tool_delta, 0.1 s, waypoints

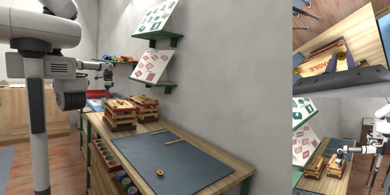R -277 285 1229, -1 100 0, -28 0 96, 27. Base. Camera 490, 2 21 98, 100 -9 0

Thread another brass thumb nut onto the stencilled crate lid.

R500500508500500500491 B499500500
